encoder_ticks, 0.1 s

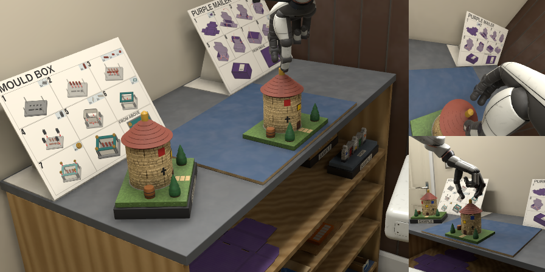R joints -3 -15 118 -60 72 58, 513 -92 212, 5 -3 -100, 50 -86 5, 44, tips 21 34 176, 33 99 178, 9 99 177, -14 57 94, -31 56 83. Torso joints 430. Base. Camera 31 1316 708, 41 -80 -43, -90 -43 -6
2012,1878,3393,1368,2871,2710,44,21,34,176,33,99,178,9,99,177,-14,57,94,-31,56,83,430,0,0,2048

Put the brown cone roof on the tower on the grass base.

2005,1842,3366,1364,2937,2648,44,22,34,176,33,99,178,9,100,177,-14,58,94,-30,56,83,430,0,0,2048
